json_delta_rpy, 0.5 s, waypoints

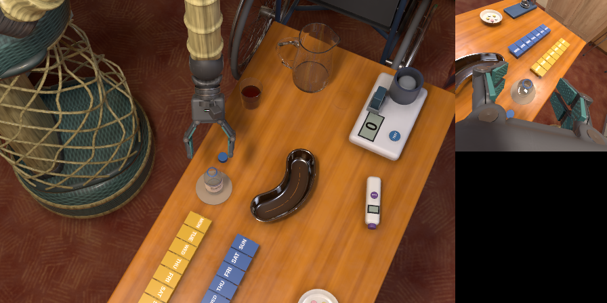R 427 -562 942, -20 -68 -70, -96 29 0, 90. Camera 325 -1213 2389, 9 40 -91, 95 -30 -4

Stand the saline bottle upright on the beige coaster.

{"done": true}
